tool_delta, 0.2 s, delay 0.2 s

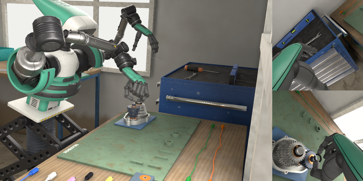R 9 322 1166, -13 97 -22, 86 0 -50, 10, tips 17 29 107, 18 63 108, 7 44 68, -10 41 60, -21 41 54. L 49 157 1608, 0 100 0, -92 0 39, 96, tips 15 12 123, 21 -106 124, 4 -106 125, -13 -107 122, -28 -104 102. Base. Camera 422, 1 23 97, 100 -5 0

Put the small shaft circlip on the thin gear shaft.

R503499512500484500497t500501499i500497499m500500500r500500500l501500500 L500500500
